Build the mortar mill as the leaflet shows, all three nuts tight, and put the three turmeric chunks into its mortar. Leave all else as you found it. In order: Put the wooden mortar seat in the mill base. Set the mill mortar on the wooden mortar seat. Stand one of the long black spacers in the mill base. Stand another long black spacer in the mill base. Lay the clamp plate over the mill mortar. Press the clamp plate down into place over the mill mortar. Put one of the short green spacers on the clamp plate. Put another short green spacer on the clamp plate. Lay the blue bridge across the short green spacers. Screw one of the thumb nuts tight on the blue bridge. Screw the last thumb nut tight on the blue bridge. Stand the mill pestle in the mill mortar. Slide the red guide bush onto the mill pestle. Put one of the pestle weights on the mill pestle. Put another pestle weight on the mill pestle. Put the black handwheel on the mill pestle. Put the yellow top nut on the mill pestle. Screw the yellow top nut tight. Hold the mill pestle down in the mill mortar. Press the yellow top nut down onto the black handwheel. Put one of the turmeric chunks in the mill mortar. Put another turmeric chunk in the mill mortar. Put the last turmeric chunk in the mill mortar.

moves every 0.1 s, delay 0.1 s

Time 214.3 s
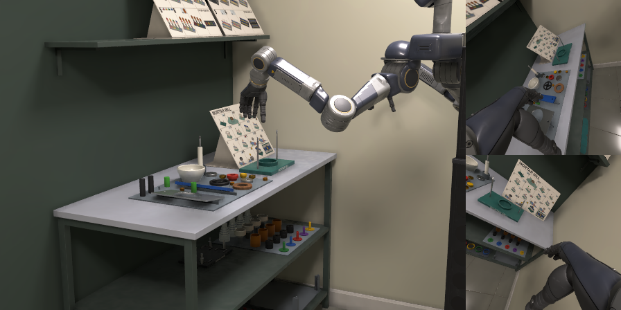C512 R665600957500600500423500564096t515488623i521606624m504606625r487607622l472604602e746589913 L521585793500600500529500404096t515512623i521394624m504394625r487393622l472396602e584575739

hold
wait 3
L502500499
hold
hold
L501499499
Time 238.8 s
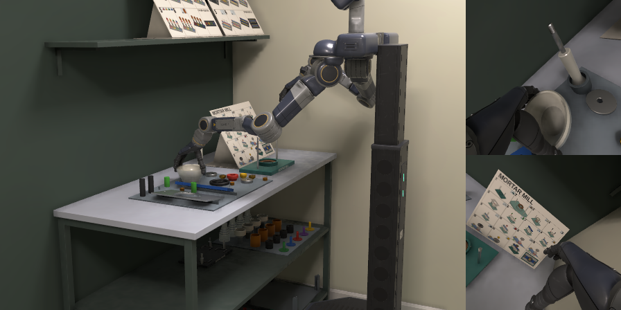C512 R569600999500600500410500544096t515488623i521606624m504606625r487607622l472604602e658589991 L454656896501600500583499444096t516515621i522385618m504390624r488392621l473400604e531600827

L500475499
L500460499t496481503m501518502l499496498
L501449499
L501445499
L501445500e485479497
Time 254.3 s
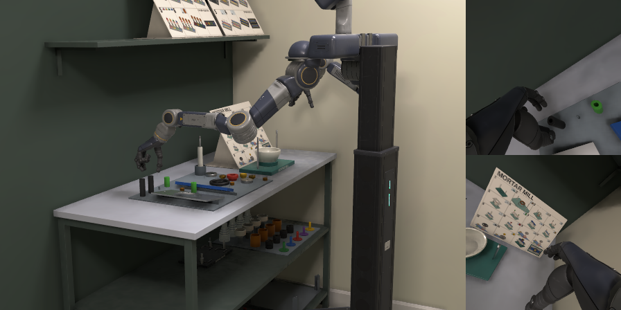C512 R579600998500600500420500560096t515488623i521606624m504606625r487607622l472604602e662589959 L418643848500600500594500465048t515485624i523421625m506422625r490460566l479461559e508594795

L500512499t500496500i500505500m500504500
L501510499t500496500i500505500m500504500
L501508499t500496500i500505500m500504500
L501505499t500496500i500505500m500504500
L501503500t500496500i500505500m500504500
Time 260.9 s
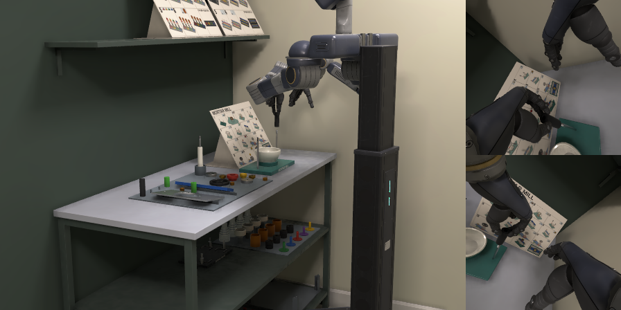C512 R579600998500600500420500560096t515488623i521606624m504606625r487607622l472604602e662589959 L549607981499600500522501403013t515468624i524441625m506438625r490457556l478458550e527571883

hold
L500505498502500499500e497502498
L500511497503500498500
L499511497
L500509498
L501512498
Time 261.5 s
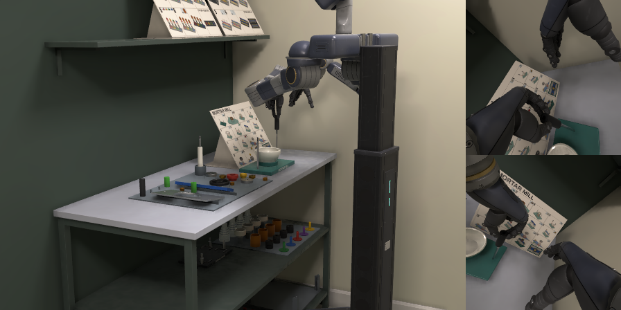C512 R579600998500600500420500560096t515488623i521606624m504606625r487607622l472604602e662589959 L549610981500600503522503403013t515468624i524441625m506438625r490457556l478458550e525573881

L501519498
L500529499
L500539498
L501542498e506515495
L500541498501500500500t502488497m500507497e506513496
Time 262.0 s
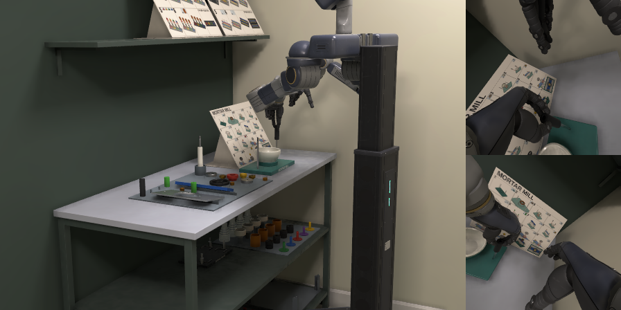C512 R579600998500600500420500560096t515488623i521606624m504606625r487607622l472604602e662589959 L549624981500600503522502403013t515467624i524441625m506438625r490457556l478458550e527580880

L500535497t502486497i498507498m500508497
L500527497t502485495i498508497m500508496
L501519498t502484495i498509497m499509496
L501513498
hold
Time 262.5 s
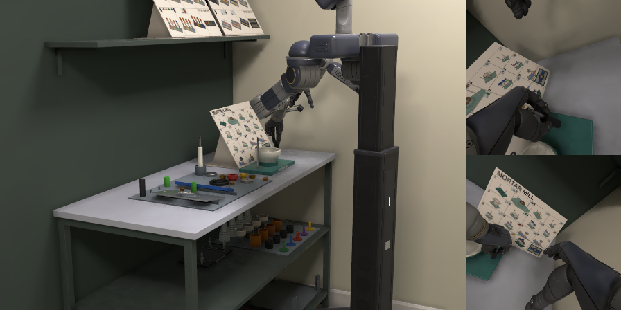C512 R579600998500600500420500560096t515488623i521606624m504606625r487607622l472604602e662589959 L549642981500600503522503403013t515467624i524441625m506438625r490457556l478458550e530586878

L500500498t501490497i498507498m500507497
L500499498
hold
Lt501492498i499505498m500505498
Lt500497499i500502499m500502499
L500500498t500501500i500499500m500499500
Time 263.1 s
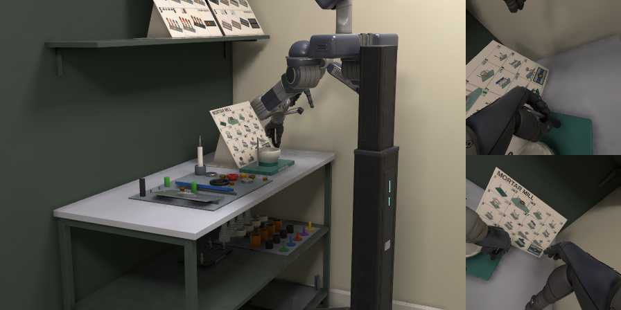C512 R579600998500600500420500560096t515488623i521606624m504606625r487607622l472604602e662589959 L549644981500600503522503403013t515467624i524440626m505438625r490457556l478458550e531586878

Lt500502500i500498500m500498500
Lt500503500i500497500m500497500
Lt500504500i500496500m500496500
L500497498t500512500i500486500m500488500r500500503l500502503
L500486498t500515500i500484500m501486500r500501503l500501503
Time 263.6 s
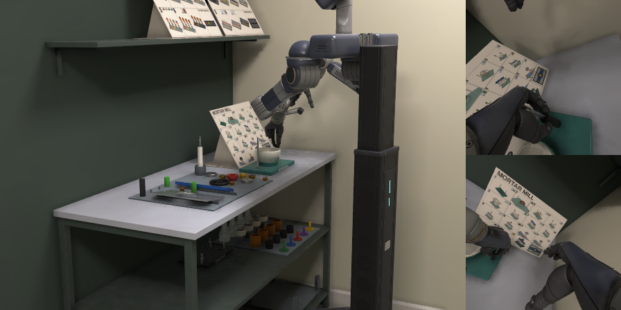C512 R579600998500600500420500560096t515488623i521606624m504606625r487607622l472604602e662589959 L549644981500600503522503403020t515470624i524437626m505434625r490457556l478458550e531587878

L500472499m501490500r500502507l501502506
L500459498r500501503l501501503
L498452495l501502504e488482503
L488457486500498500500r500500502l501501503e480485496
L477467475499495500500
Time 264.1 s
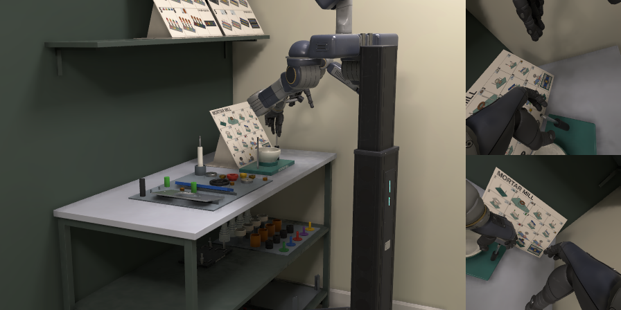C512 R579600998500600500420500560096t515488623i521606624m504606625r487607622l472604602e662589959 L549628980500600504522504403049t515485624i524421626m506421625r490459561l479460556e526581878

L470481467499493500500l500500502
L466494463500492500500r500500502
L464502461499492499500
L464505461499492499500r500500502e479512466
L465506461499492500500e481511465
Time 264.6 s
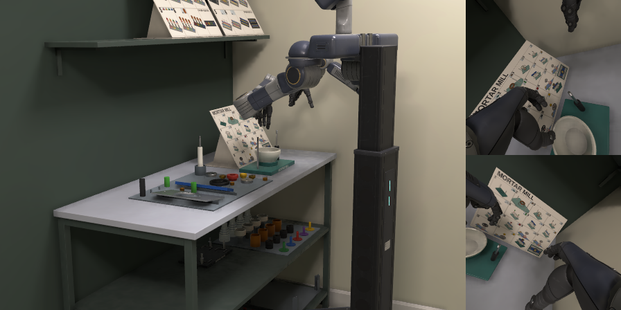C512 R579600998500600500420500560096t515488623i521606624m504606625r487607622l472604602e661589959 L532619963500600503535503406050t515486624i524421626m506421625r490459565l479461559e513585864

L465506462499492500500r500501501e485512465
L464506462499492500500e489513464
L465506461499492500500e491511464
L465506461499492500500e493510464
L465506462499493500500e495510464
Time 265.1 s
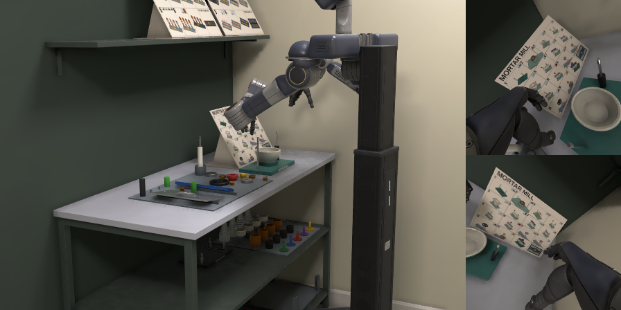C512 R579600998500600500420500560096t515488623i521606624m504606625r487607622l472604602e662589959 L512622942500600503549502413050t515486624i524421626m506421625r490460566l479461559e505591844

L465506462499493500500e498509465
L465505462500492500500e500508466
L465505462500492500500e502507467
L465505462499492500500e503506468
L464505462499492500500e504505470
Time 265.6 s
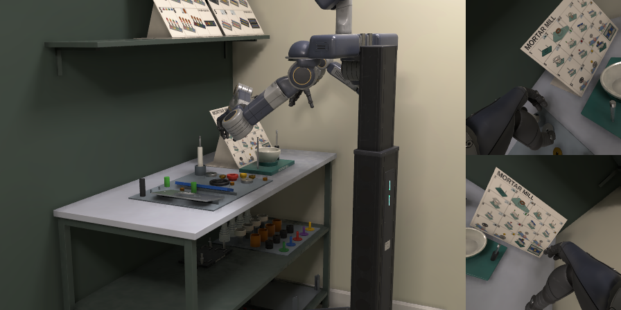C512 R579600998500600500420500560096t515488623i521606624m504606625r487607622l472604602e662589959 L493626921500600502561502421050t515486624i524421626m506421625r490460566l479461559e504597823

L465506462499492500500e506505471
L465506462500492500500e507504473
L465505462500492500500e507502475
L465505462499492500500e506501478
L465505462499492500500e506501480
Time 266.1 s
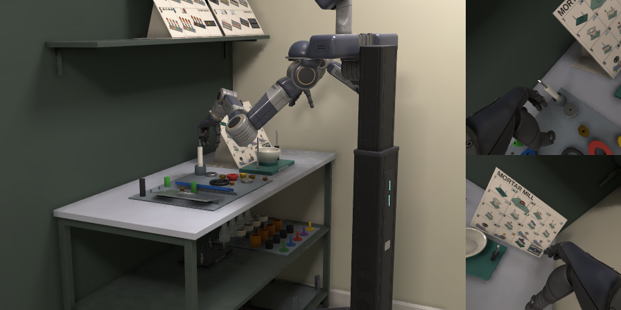C512 R579600998500600500420500560096t515488623i521606624m504606625r487607622l472604602e662589959 L473629901500600502573501431050t515486624i524421626m506421625r490460566l479461559e508599807

L465506462500492500500e506500482
L465505462500492500500e505499483
L465505462500492500500e504498486
L465505462500492500500e503497488
L465505462499492500500e501496490
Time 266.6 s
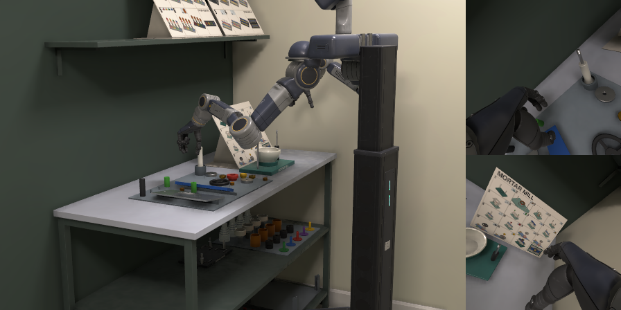C512 R579600998500600500420500560096t515488623i521606624m504606625r487607622l472604602e662589959 L453632880500600501582501443050t515486624i524421626m506421625r490460566l479461559e512599797

L465505462499492500500e499495492
L465505463500492501500e498494493
L465505463500492501500
L465505462500492500500
L465505462500492500500
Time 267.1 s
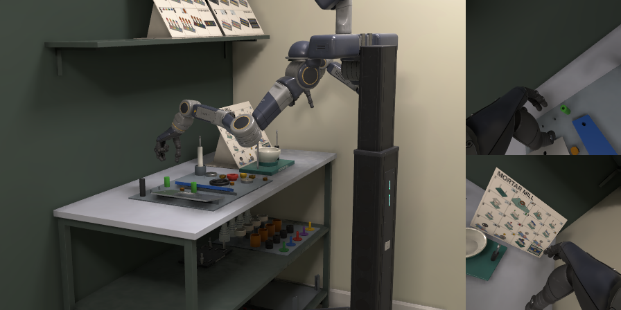C512 R579600998500600500420500560096t515488623i521606624m504606625r487607622l472604602e662589959 L433636859500600500590500457050t515486624i524421626m506421625r490460566l479461559e512597792

L466505463499492500500e492489499
L468505465499493501500e490488501
L472504469500494501500e491490503
L477504475500494501500e492492505
L487506485
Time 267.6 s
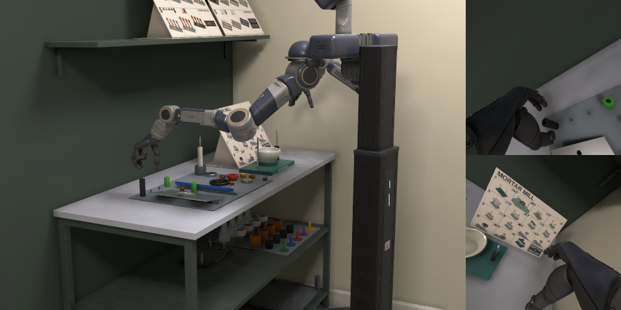C512 R578600998500600500420500560096t515488623i521606624m504606625r487607622l472604602e662589959 L415639839501600500595499470050t515486624i524421626m506421625r490460566l479461559e507591792

L497509494
L501507499
L501503500
hold
hold
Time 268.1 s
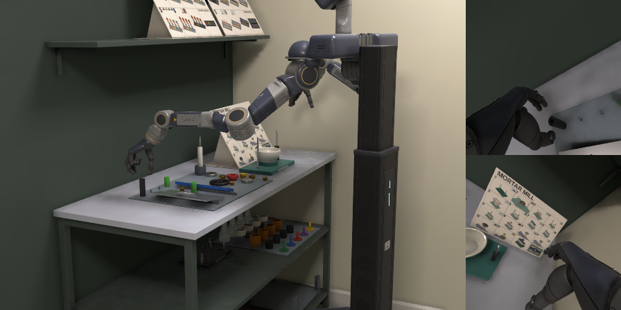C512 R579600998500600500420500560096t515488623i521606624m504606625r487607622l472604602e662589959 L411642835500600500596500472050t515486624i524421626m506421625r490460566l479461559e507591793

hold
hold
hold
L502499501
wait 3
L502504499t500495500i500505500m500504500
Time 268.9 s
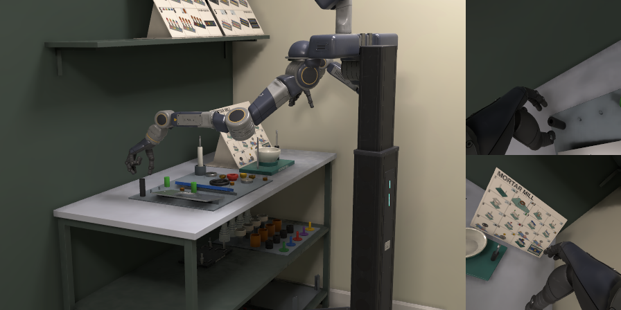C512 R579600998500600500420500560096t515488623i521606624m504606625r487607622l472604602e662589959 L411642836500600500596500472050t515486624i524421626m506421625r490460566l479461559e507591793

L502509499
L502511499t500495500i500506500m500505500
L501511500t500496500i500506500m500504500
L501510500501499500500t500496500i500506500m500504500
L501508500t500496500i500506500m500504500
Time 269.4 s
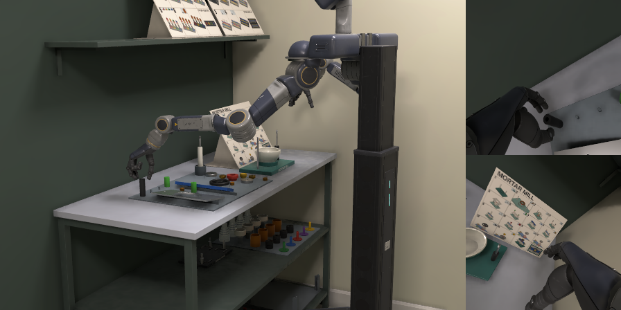C512 R579600998500600500420500560096t515488623i521606624m504606625r487607622l472604602e662589959 L412648835500600500596500473037t515480624i524428626m506427625r490460566l479461559e507593794

L501505499500500500500t500496500i500506500m500504500
L501503499t500496500i500506500m500504500
Lt500496500i500506500m500504500
Lt500496500i500506500m500504500
Lt500496500i499506500m500504500
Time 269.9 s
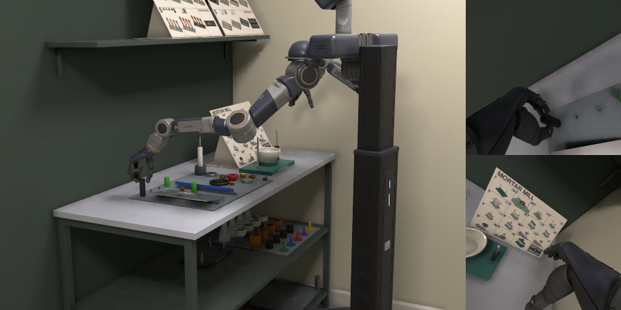C512 R579600998500600500420500560096t515488623i521606624m504606625r487607622l472604602e662589959 L412650836500600500596500473024t515474624i524438626m506433625r490460566l479461559e508594795

Lt500495500i499506500m500504500
Lt500495500i500506500m500504501
Lt500498500i500503500m500504501
Lt500501500i500501499m500505500
Lt500494498i499505498m500502498
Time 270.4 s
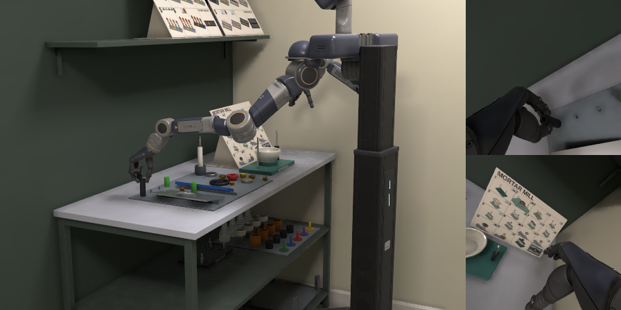C512 R579600998500600500420500560096t515488623i521606624m504606625r487607622l472604602e662589959 L412650836500600500596500473015t515471625i524443626m506439626r490460566l479461559e508594795

Lt501486496i499507497m500503497r500499498l500499498
Lt501481494i498509497m500504497r500500497l501500497
L501497500m500506497l501499497
L501488500t502484495m499507497r500500497l501499498
L503479500i498509497m499508497r500500497l500500498
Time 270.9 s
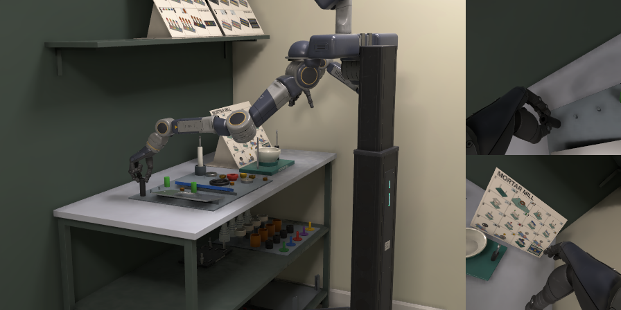C512 R578600998500600500420500560096t515488623i521606624m504606625r487607622l472604602e662589959 L412649836500600500596500473012t514469624i524444626m507439625r490460563l479460556e508594795

L511472507t503484495l500500498e500495491
L521471517r500500497l500500498e502497491
L530477525t503483495i498509497l500499498e505503494
L537484531t502483495r500499497l500499498
L539487533499500499500l500499498
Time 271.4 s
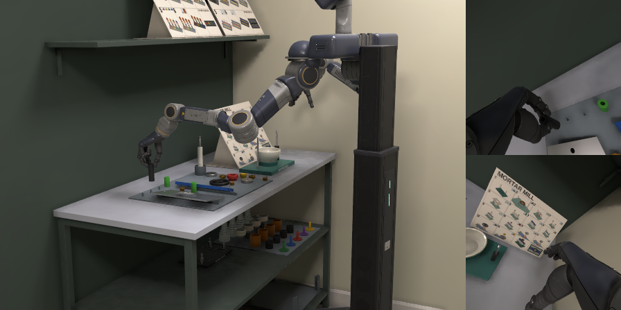C512 R579600998500600500420500560096t515488623i521606624m504606625r487607622l472604602e662589959 L422636844500600500596500473011t515468624i524445626m506439625r491460559l479460553e509593791

L539487534
L539488534m500509496r499499498l500499499e501505506
L540488534e499503508
L539487533e497503511
L539487533r500498499e495502514
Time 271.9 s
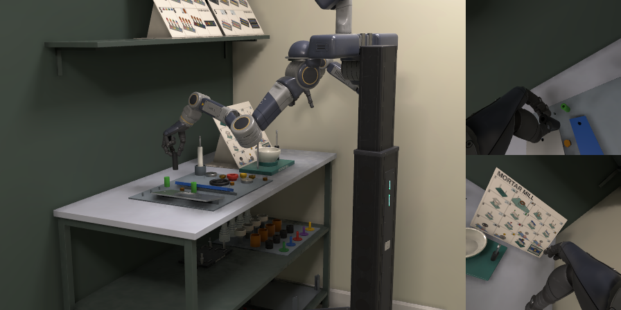C512 R579600998500600500420500560096t515488623i521606624m504606625r487607622l472604602e662589959 L443629863500600499596500473010t516467624i524446626m506439625r490458556l478458551e512598793

L539488533e493501517
L539488533499500499500e491499520
L539487533e489498524
L538486533e489497526
L538487532e489496529
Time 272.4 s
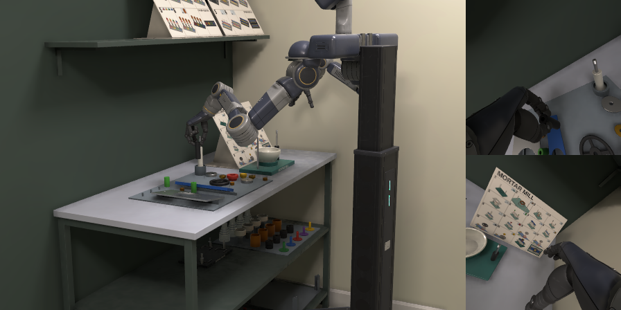C512 R579600998500600500420500560096t515488623i521606624m504606625r487607622l472604602e662589959 L464622882501600499596499474010t516467624i524446626m506439625r490457556l478458551e508598802

L539487532e490495533
L539487533e491493536
L538487533499500499500e492492539
L539488532e494491542
L539488532e497491543
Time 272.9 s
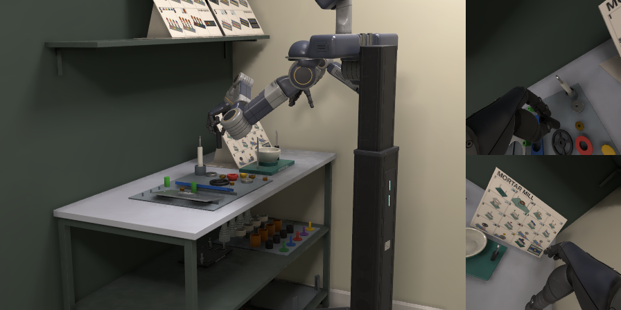C512 R579600998500600500420500560096t515488623i521606624m504606625r487607622l472604602e662589959 L486615901501600498596498474010t516467624i524446626m506439625r490457556l478458551e503595821

L538487532e501490544
L538487532e504489545
L538487532e508487546
L538487532e511487545
L538487532e513484543
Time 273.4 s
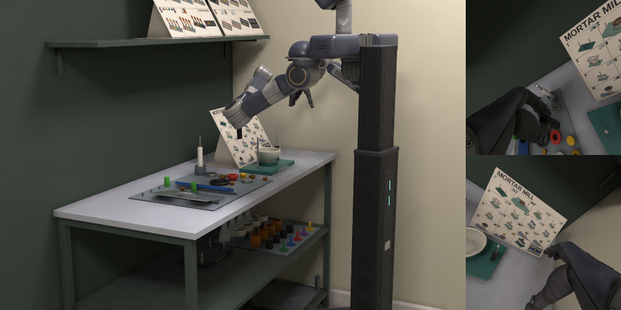C512 R579600998500600500420500560096t515488623i521606624m504606625r487607622l472604602e662589959 L507608920502600497596498474010t516467624i524446626m506439625r490457556l478458551e504589846

L537488530500501499500e511476540
L533489526e509473534
L526492521500500500500e510479527
L515499512
L506506503
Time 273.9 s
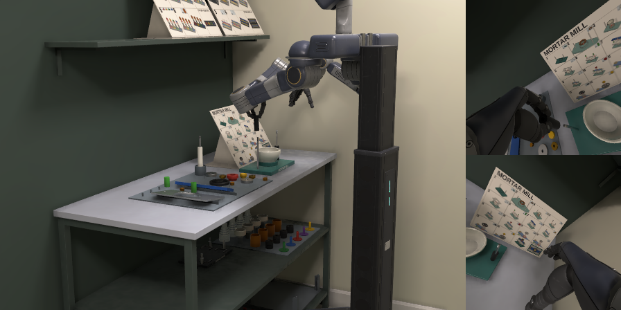C512 R579600998500600500420500560096t515488623i521606624m504606625r487607622l472604602e662589959 L524603936502600497596497473010t516467624i524446626m506439625r490457556l478458551e510578866

L501506498
L500503498t500484495
hold
hold
hold
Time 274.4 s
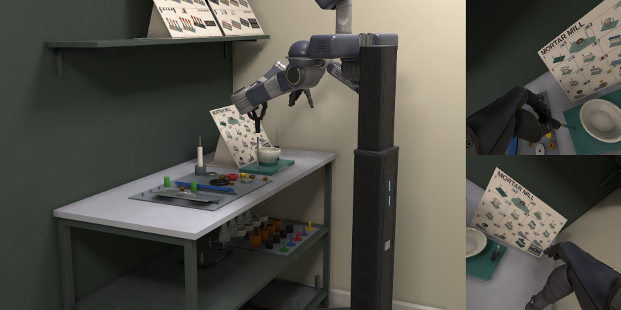C512 R579600998500600500420500560096t515488623i521606624m504606625r487607622l472604602e662589959 L525606936502600497596497473010t515468624i524446626m506439625r490457556l478458551e511579867

hold
L499499498
L499499497
L499499497
hold
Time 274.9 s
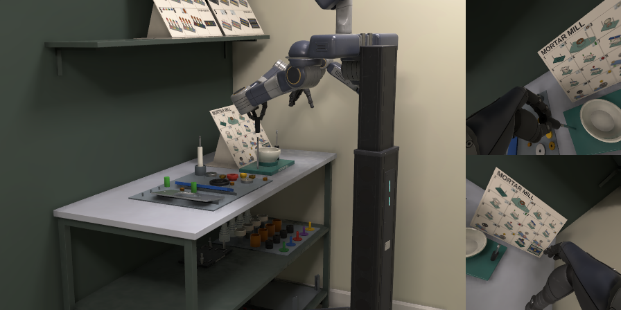C512 R579600998500600500420500560096t515488623i521606624m504606625r487607622l472604602e662589959 L525606936502600497596497473010t515468624i524446626m506439625r490457556l478458551e511579867

hold
hold
L502505498502500502500
L504510498504500504500
L503511498503500504500
L501511498
